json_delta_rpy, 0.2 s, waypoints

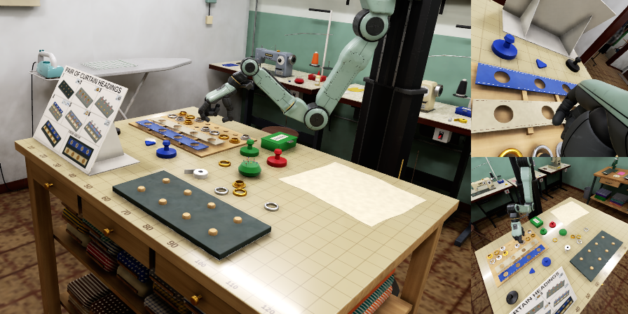R 590 -248 66, 1 1 -100, 94 -35 0, 29, tips 22 23 129, 22 90 130, 8 52 89, -13 49 80. Base. Camera 1356 1239 595, -47 -80 -37, -87 48 7

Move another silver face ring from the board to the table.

{"arm": {"position": {"x": -6.6, "y": -20.3, "z": -14.1}, "rotation": {"roll": -0.6, "pitch": 0.4, "yaw": -6.0}, "thumb": {"thumb_x": -0.1, "thumb_y": -0.1, "thumb_z": 0.0}, "index": {"index_x": -0.3, "index_y": 0.1, "index_z": 0.0}, "middle": {"middle_x": 0.0, "middle_y": 0.0, "middle_z": -0.3}, "ring": {"ring_x": 0.0, "ring_y": 0.3, "ring_z": -0.7}}, "base": {"forward": 0.2, "left": 0.0, "turn_left": 0.0}}
